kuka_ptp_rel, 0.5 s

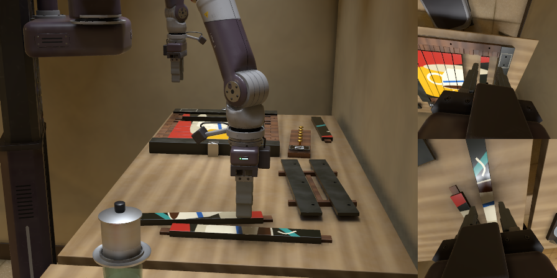R joints 60 76 9 68 1 27 -40, 300 -597 66, 1 0 -100, -35 -94 0, 50. L joints 27 30 42 98 -1 10 129, 346 335 168, 0 0 -100, 42 91 0, 41. Torso joints 895. Base. Camera 8 -1497 456, 23 94 -26, 97 -24 0

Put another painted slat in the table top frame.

R: PTP_REL {A1 0.02, A2 3.37, A3 -0.47, A4 -3.05, A5 -0.08, A6 0.22, A7 0.05}
R: GRIP(41.5)
L: PTP_REL {A1 -0.01, A2 -1.55, A3 0.16, A4 0.44, A5 0.05, A6 0.95, A7 -0.04}
SET_torso({t1 -7.4})
